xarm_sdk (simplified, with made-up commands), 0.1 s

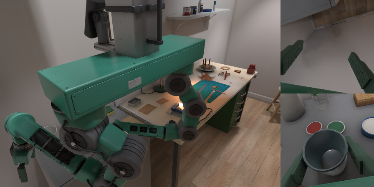R 416 33 856, 79 27 -55, 32 -95 0, 74. L 273 407 1020, 22 14 -97, -84 53 -11, 104. Base. Camera -444 406 1636, 64 -59 -48, -70 -72 -5
right.set_servo_cartesian([416.3, 33.2, 856.3, -179.9, -56.3, 18.6])
right.set_gripper_position(603)
left.set_servo_cartesian([272.8, 406.7, 1020.1, -173.3, 13.3, -120.8])
left.set_gripper_position(850)
base.move(0.0, 0.0, 0.0)

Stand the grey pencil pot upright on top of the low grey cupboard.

right.set_servo_cartesian([416.3, 33.2, 856.3, -180.1, -56.4, 18.7])
right.set_gripper_position(720)
left.set_servo_cartesian([272.8, 406.7, 1020.2, -173.3, 13.3, -120.8])
base.move(0.0, -0.2, 0.0)
